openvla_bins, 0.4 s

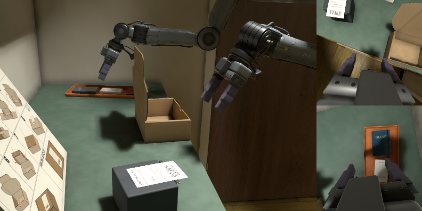R -247 -139 1414, -46 86 23, -13 -32 94, 91. L 154 -11 894, -52 85 11, -32 -31 90, 77. Base. Camera 1242, 2 -94 -33

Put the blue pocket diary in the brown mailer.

69 123 158 128 146 132 248 128 128 128 128 128 128 208 128 128 128
